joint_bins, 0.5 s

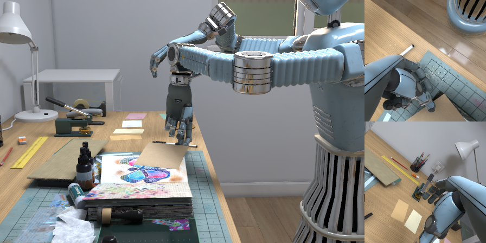R joints 79 66 -33 125 57 -97 64, 581 -143 220, 0 0 -100, 100 0 0, 108, tips 16 23 126, 25 155 127, 7 155 127, -11 156 122, -28 156 103. L joints 93 44 -65 88 81 -98 -41, 574 99 59, 22 78 -58, 11 57 81, 25, tips 16 -68 128, 26 -110 127, 7 -110 127, -9 -63 71, -21 -61 63. Torso joints 227. Camera 635 1281 406, -5 -97 -24, -100 5 0

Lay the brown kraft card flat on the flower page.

128 128 128 128 128 128 128 255 128 128 128 128 128 128 128 128 128 128 128 128 128 128 128 123 137 128 128 126 130 118 27 128 125 127 128 133 128 128 132 128 128 128 128 128 128 128 128
